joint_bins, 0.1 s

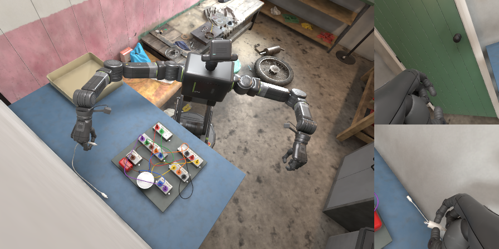R joints 122 65 -92 68 92 -69 9, 604 -495 198, 8 10 -99, 99 -8 7, 1, tips 18 35 106, 20 56 108, 6 45 63, -10 42 56, -22 42 51. L joints 86 88 -55 102 89 -51 18, 535 440 192, 37 -21 -91, -93 0 -38, 11, tips 17 -29 106, 17 -65 108, 6 -44 74, -10 -40 66, -21 -39 59. Torso joints 183. Base. Camera 968 -122 1103, -53 4 -85, -13 98 13

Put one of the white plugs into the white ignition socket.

137 131 128 127 129 120 115 1 128 127 128 128 129 128 128 128 128 128 129 127 128 128 128 128 128 128 128 128 128 128 29 128 128 128 128 128 128 128 128 128 128 128 128 128 128 128 128 128 128 128
